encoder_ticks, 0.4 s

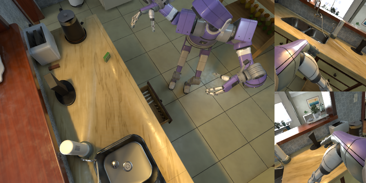R joints 65 114 24 122 82 -101 124, 373 -412 1110, 79 2 -62, 7 -100 5, 96, tips 15 -12 123, 21 106 124, 4 106 125, -13 107 122. L joints 91 30 -17 114 77 -89 71, 502 42 937, -17 -81 -56, -98 16 7, 96, tips 15 12 123, 21 -106 124, 4 -106 125, -13 -107 122. Torso joints 344. Camera 1020 -226 1794, -36 -14 -92, -30 95 -3
2788,3347,2319,3435,2976,897,3459,96,15,-12,123,21,106,124,4,106,125,-13,107,122,3080,2386,1856,3346,2929,1039,2860,96,15,12,123,21,-106,124,4,-106,125,-13,-107,122,344

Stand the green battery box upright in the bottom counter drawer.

2662,3182,2444,3381,2826,908,3298,96,15,-12,123,21,106,124,4,106,125,-13,107,122,3081,2385,1855,3345,2928,1038,2860,96,15,12,123,21,-106,124,4,-106,125,-13,-107,122,343
